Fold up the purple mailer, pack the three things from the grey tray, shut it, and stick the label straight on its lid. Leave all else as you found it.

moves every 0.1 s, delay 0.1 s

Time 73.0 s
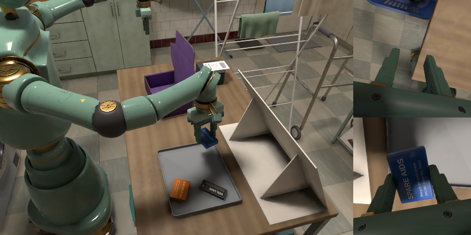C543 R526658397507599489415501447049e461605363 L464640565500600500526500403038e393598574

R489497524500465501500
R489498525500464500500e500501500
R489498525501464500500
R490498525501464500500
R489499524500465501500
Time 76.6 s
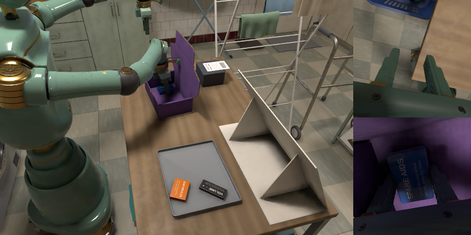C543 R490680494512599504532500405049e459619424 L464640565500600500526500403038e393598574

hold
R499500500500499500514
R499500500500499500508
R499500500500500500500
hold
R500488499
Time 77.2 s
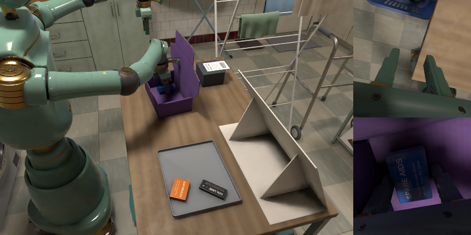C543 R490680494512599504533500406057e459619424 L464640565500600500526500403038e393598574

R500468497
R500453495
R498449493
R500459480500496500508
R505478457500490500500
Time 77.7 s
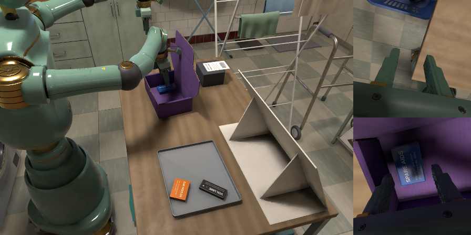C543 R489664492512599504533500406057e462611421 L464640565500600500526500403038e393598574

R508493438500485501500
R509498431499482501500
R509498432499482501500
R508498433499482500500
R508498433499482500500
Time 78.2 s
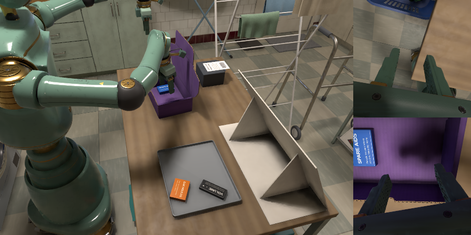C543 R493658464511599508556500417065e467610391 L464640565500600500526500403038e393598574

R509498432499482501500
R509498432499483501500
R508498433499483501500
R508498432499482500500
R509498432499482500500
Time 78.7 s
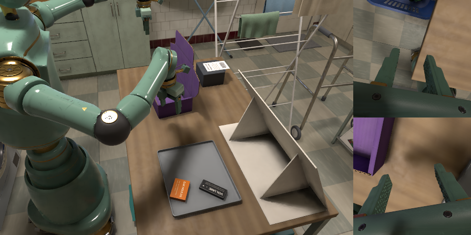C543 R497656429508599510579500438065e459612360 L464640565500600500526500403038e393598574

R509499432499482501500
R508498433500482501500
R508500434500484500500
R507502434499487500500
R506508435499491500500
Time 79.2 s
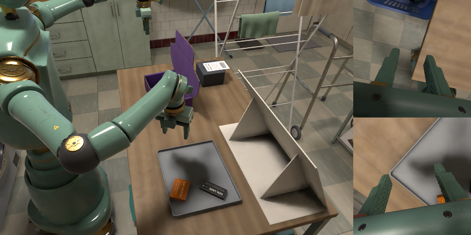C543 R501656394504599512594500466065e445611340 L464640565500600500526500403038e393598574

R505514436
R505518436
R505519435
R503515450
R501507475
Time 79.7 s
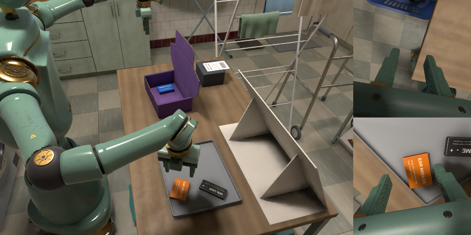C543 R504663361503599512597500474065e434610330 L464640565500600500526500403038e393598574

R500501494
hold
hold
hold
R501510511500501500503
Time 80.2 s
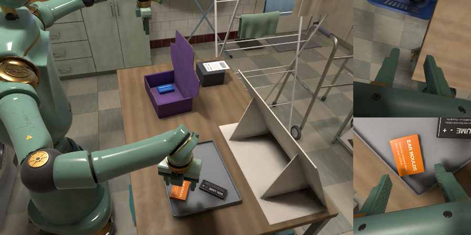C543 R504665354503599512597500474065e432610329 L464640565500600500526500403038e393598574

R502520520500502500500
R502527518
R501527510500501500500
R500522504
R499516501
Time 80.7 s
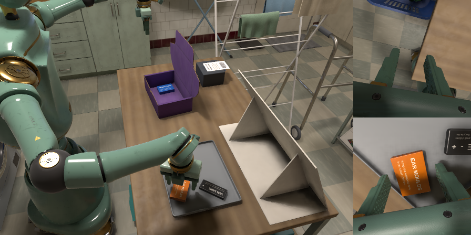C543 R505675360503599512596500472068e435613331 L464640565500600500526500403038e393598574

R499508500
hold
hold
hold
R500499500500500500460
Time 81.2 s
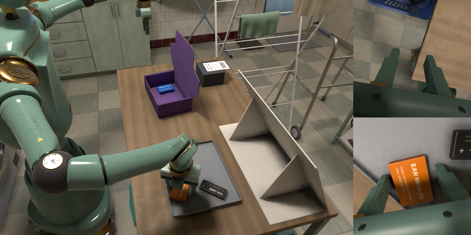C543 R505680361503599512596500472068e435615332 L464640565500600500526500403038e393598574

R500499500500500500460
R500499500500500500460
R500499500500500500490
R500500500500500500490
R499500500500500500490
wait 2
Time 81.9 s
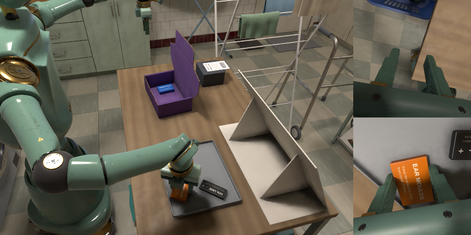C543 R505680361503599512596500472048e435615332 L464640565500600500526500403038e393598574

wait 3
R500481501
R499462504
R497450517
R494451532500501500500
R492465547500506500500
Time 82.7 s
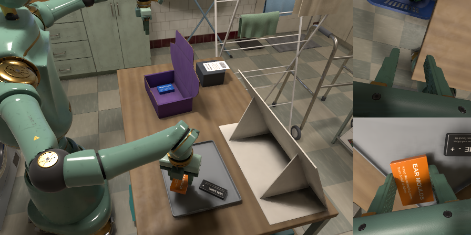C543 R504667363504599512596500471048e435612331 L464640565500600501526501403038e393598574

R491482556500512500500
R490494562500516501500
R489497564501518501500
R489498565501518500500
R489499565500518500500
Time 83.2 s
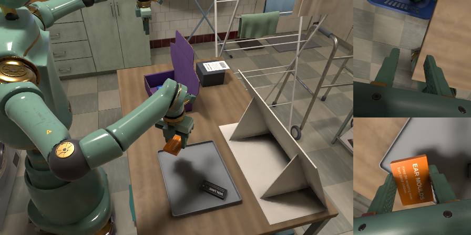C543 R500657392506599510587500451048e444612339 L464640565500600500526501403038e393598574

R489499564500518500500
R489499563501518500500
R489498563501518499500
R489498564501518499500
R489498564501518500500
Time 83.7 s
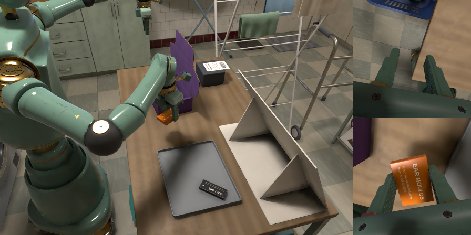C543 R495657426509599508567500426048e458613358 L464640565500600501526501403038e393598574

R489499564500518500500
R489499564500518500500
R490499563501517500500
R496504559501513499500
R503511553501509499500
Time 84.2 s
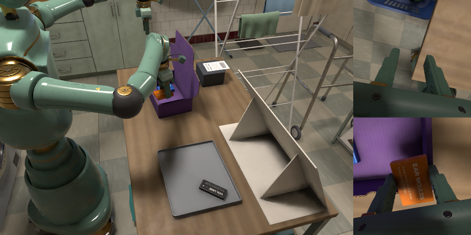C543 R490657463511599504538500407048e467608394 L464640565500600501526501403038e393598574

R509522539
R512532525
R514538513
R513540506
R508533502
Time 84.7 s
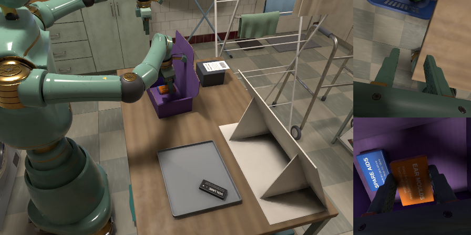C543 R495669478511599503533500405048e464615408 L464640565500600501526501403038e393598574

R503523499
R500512498
hold
hold
R500500500
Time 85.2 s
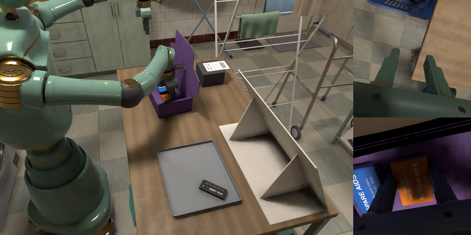C543 R497680479512599504533500406048e463621410 L464640565500600500526500403038e393598574

hold
hold
R500499500500500500515
R500499500500500500508
hold
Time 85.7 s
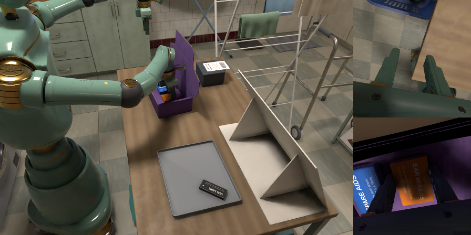C543 R497680479512599504533500406062e463621410 L464640565500600500526500403038e393598574

R499500499
R499496499
R496478497
R492457495
R484448489
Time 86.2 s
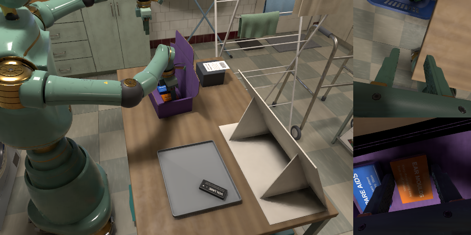C543 R496674478512599504533500406056e464617408 L464640565500600500526500403038e393598574

R480453481500501500500
R494470464499507500500
R512487449499512501500
R523496440500515501500
R524498438500516501500
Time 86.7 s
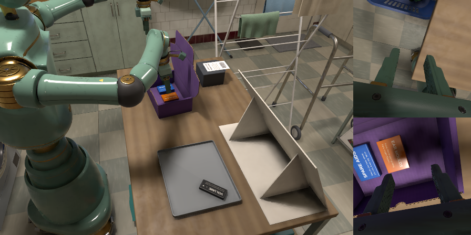C543 R493658465513599503525500403056e467608394 L464640565500600500526500403038e393598574

R524498438499516501500
R523497439499516501500e492500459
R523497439499516500500
R523498439499516500500
R523498440500516500500
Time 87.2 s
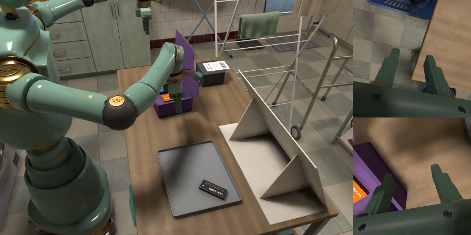C543 R505657433512599500496500400056e463608370 L464640565500600500526500403038e393598574

R523497440500516500500
R523497440499515500500
R524497440499515500500
R524497440500516500500
R522499440500515499500
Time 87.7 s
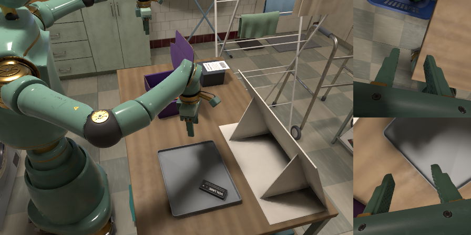C543 R517656401511599496468500405056e457606356 L464640565500600500526500403038e393598574

R518507441499511499500
R513515441499506500500
R510521442
R507523446
R504515465
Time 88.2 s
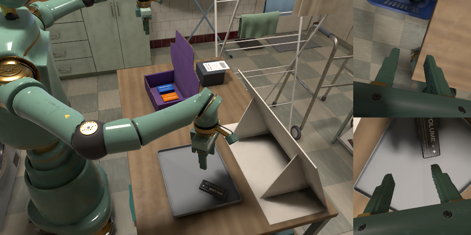C543 R526662367510599495453500412056e451609347 L464640565500600500526500403038e393598574

R501506487
hold
hold
hold
hold
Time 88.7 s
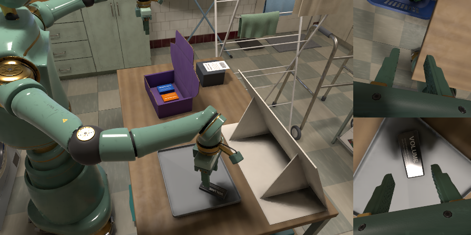C543 R527665361511599494453500412056e451610346 L464640565500600500526500403038e393598574

R506510496500503500500
R511521491500505500500
R510528492
R505526496500502499500
R501521499
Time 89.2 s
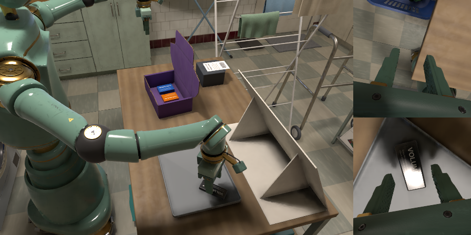C543 R530673358510599494449500414056e453613351 L464640565500600500526500403038e393598574

R500515500
R500508500
hold
hold
R499499500500500500460
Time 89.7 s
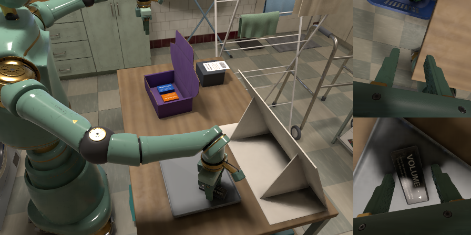C543 R531680358511599494448500414056e453616352 L464640565500600500526500403038e393598574

R499500500500500500460
R500500500500500500460
R500500500500500500490
R500500500500500500490
R499500500500500500490
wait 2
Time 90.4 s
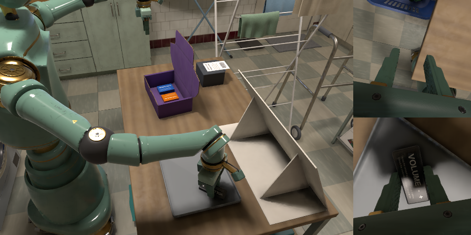C543 R530680358511599494448500414035e453616352 L464640565500600500526500403038e393598574

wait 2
R499481501
R498461505
R494448517
R488449532500499500500
R482465547500493500500e499484496
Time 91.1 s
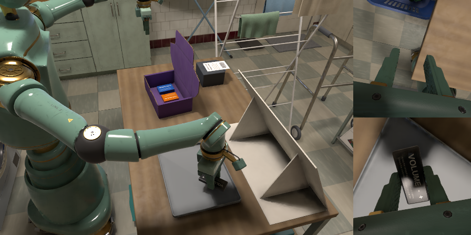C543 R529664363511599494448500414035e452609349 L464640565500600500526500403038e393598574

R478483556500486501500
R476494561500483501500
R475498564500482501500
R474499565501481501500
R474499565501480501500
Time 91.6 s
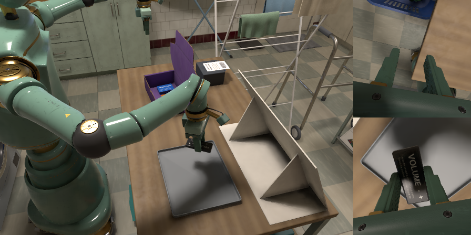C543 R519657389512599495469499405035e454607350 L464640565500600500526500403038e393598574

R475498564501481500500
R475498564500481500500
R475498564500481500500
R475498564501481501500
R475499563501481501500
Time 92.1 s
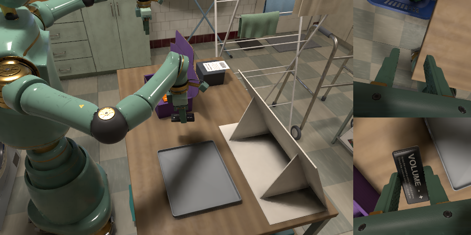C543 R507657423513599500503499400035e460608363 L464640565500600500526501403038e393598574

R475500562501482500500
R480503560500485500500
R486509556500489500500
R495521544501494500500
R503531529
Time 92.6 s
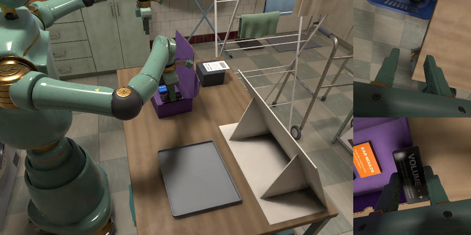C543 R497659455511599503531499405035e466609386 L464640565500600501526501403038e393598574

R508539514
R509541506
R506534501
R503523499
R501511498
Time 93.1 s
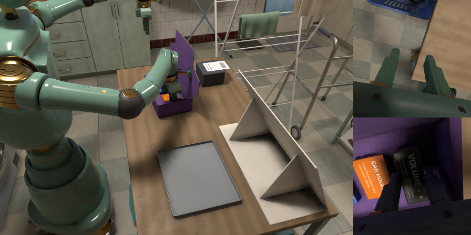C543 R500677464511599504533500406035e465620395 L464640565500600500526500403038e393598574

R500503499
hold
hold
R500500499500500500514
R500500499500500500508
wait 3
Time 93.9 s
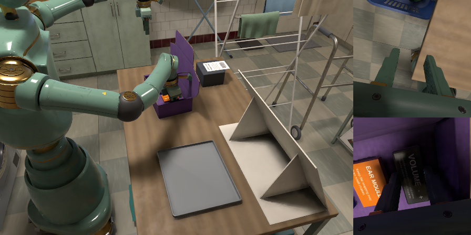C543 R500680464512599504533500406035e464622395 L464640565500600500526500403038e393598574

hold
R499496499
R497478499
R494458497
R489449492
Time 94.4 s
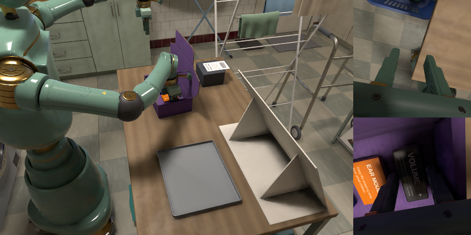C543 R500677463511599504533500406043e465620395 L464640565500600500526500403038e393598574

R485452487
R489470489
R495489495
hold
hold
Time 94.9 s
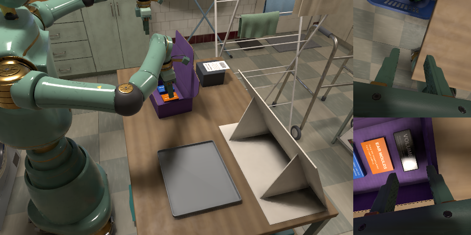C543 R495659459512599505533500406043e466610388 L464640565500600500526500403038e393598574

R499498500 L499498500
R499492500e499489501 L499493499e499492499
R499484500500500499500e497476500 L499484499e498481497
R499475500e495467501 L499475499500500499500e497473495
R498473499e494466501 L498472499e498471494
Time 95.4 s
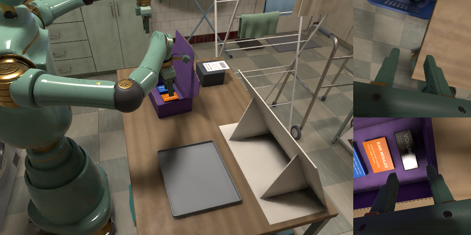C543 R495656460512599504533500405043e466605389 L464637565500600500526500403038e393594573

R499473500e494467502 L499473499e499472494
R500478500e494472502 L500478500e500475494
R501484500500500501500e494478503 L501485501e500480494
Re496487502 Le501489496
L500499500500500501500
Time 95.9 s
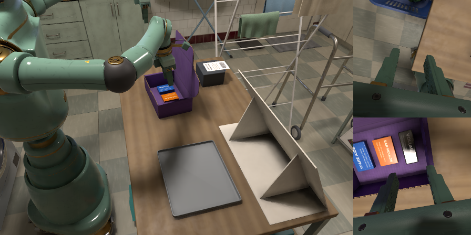C543 R495643460512599504533500406043e463589390 L464624565501600500526500404038e392580570

R500502500 L500501500
hold
hold
R495488504500489498509 L509498489498514495512
R492479509499478496500 L520500477496528491500
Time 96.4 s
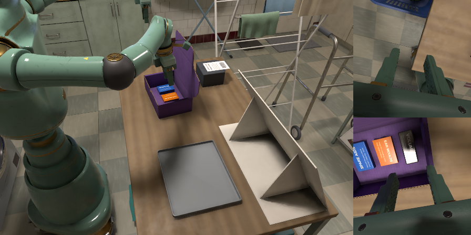C543 R495643460512599504534500406048e462588390 L464625565500600500525500403038e393580569

R492475512499473495500 L525501471495534490500
R492476512499473495500 L524500471495534490500
R491476512500473495500 L524500472495534489500
R491475512500473495500 L523500472495535489500
R491476512499473495500 L523500471495535489500
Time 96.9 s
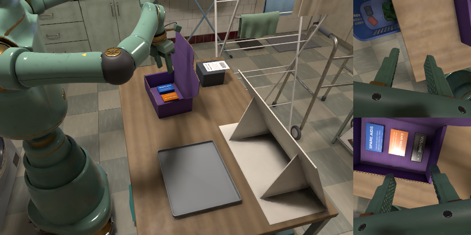C543 R491632466517598509571495429052e462585391 L476625552513598488470492405050e398586566

R491476512499473495500 L523500471495534489500
R490476512499473495500 L523500471495534489500
R490475513499473495500 L522501471496534489500
R492476513500473495500 L521502471496533490500
R496476513500473495500 L519506472496530491500
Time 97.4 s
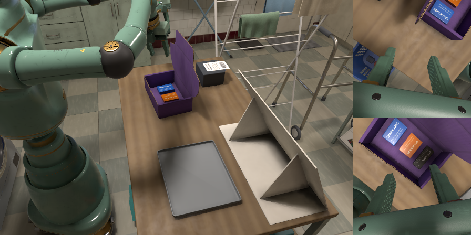C543 R486619472519597517595486472052e462581394 L488626537517593468418496442050e407591555

R510476517501473494500 L515518475498518493500
R526476523503474493500 L510531479500506496500
R534476526504474493500 L507539481
R534478524504476493500 L506537482500500499500
R522485514503485495500 L503523488
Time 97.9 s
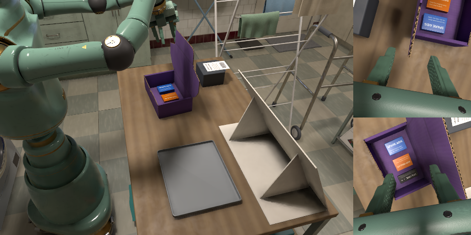C543 R496606484518594530594475523052e461581406 L495640523516590460405502467050e414599543

R508494505502494497500 L501507495500500499460
L499499500501500499460
L499499500500500500460
hold
L499500500500500499500
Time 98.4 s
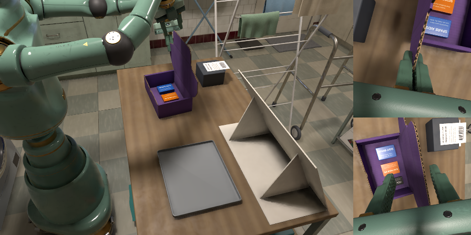C543 R500603486518592534590471531052e461581407 L496643521516590460405503468002e414600542

R501500501 L496500499502500495500
R503500503 L493501498503500491500
R504501505 L492502498504500489500e478513527
R505501504 L492502498504500489500
R505501503 L492502497504500489500
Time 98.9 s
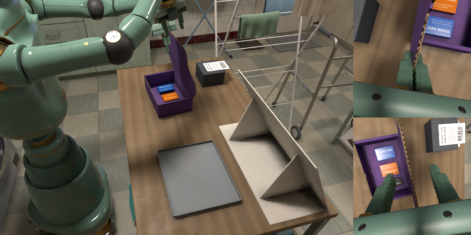C543 R501604487518592534590471531052e460581409 L494644520526589464406515468002e408605551

R505503503 L492502497504500490500
R505514503 L494501498502500493500
R504524503
R503519501
R501507500
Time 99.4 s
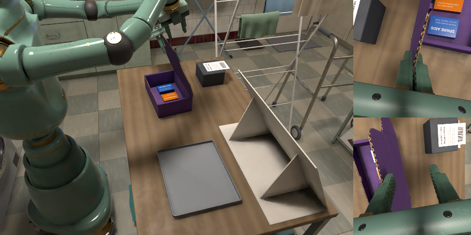C543 R504611489518592534590471531052e460585411 L491644520539587468410529468002e401609558

hold
hold
R491504496
R482510493
R478515492
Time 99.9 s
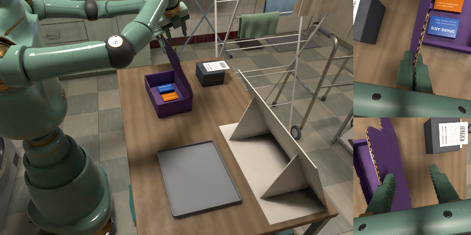C543 R503612488518592534590470531052e460586410 L491644520539587468410528468002e401609558

R480518493
R484523495
R489527496 L501499500500500501500
R494529498
R498530499
